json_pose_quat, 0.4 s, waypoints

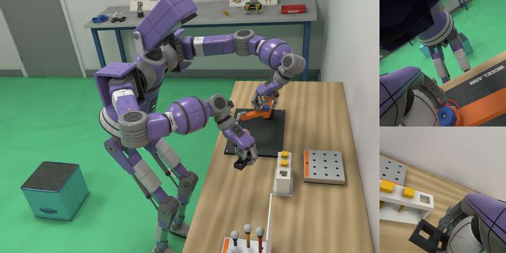R 553 -181 142, 0 0 -100, 98 -21 0, 26, tips 15 26 124, 24 67 125, 6 67 125, -10 43 56. L 515 148 164, 1 4 -100, 93 36 2, 45, tips 19 -18 124, 23 -77 125, 6 -78 125, -10 -41 61. Base. Camera 957 -1116 970, -46 70 -55, 87 48 -12
{"right": {"position": [0.553, -0.181, 0.142], "rotation": [0.002, 0.779, 0.627, 0.001], "gripper": 0.026, "thumb": [0.015, 0.026, 0.124], "index": [0.024, 0.067, 0.125], "middle": [0.006, 0.067, 0.125], "ring": [-0.010, 0.043, 0.056]}, "left": {"position": [0.515, 0.148, 0.164], "rotation": [0.008, -0.563, -0.826, -0.019], "gripper": 0.045, "thumb": [0.019, -0.018, 0.124], "index": [0.023, -0.077, 0.125], "middle": [0.006, -0.078, 0.125], "ring": [-0.010, -0.041, 0.061]}, "base": [0.000, 0.000, 0.000]}

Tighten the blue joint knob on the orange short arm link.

{"right": {"position": [0.549, -0.171, 0.172], "rotation": [0.002, 0.768, 0.641, 0.001], "gripper": 0.011, "thumb": [0.018, 0.051, 0.115], "index": [0.023, 0.054, 0.121], "middle": [0.006, 0.055, 0.120]}, "left": {"position": [0.514, 0.152, 0.189], "gripper": 0.044, "thumb": [0.016, -0.017, 0.124], "middle": [0.006, -0.076, 0.125], "ring": [-0.010, -0.041, 0.066]}}
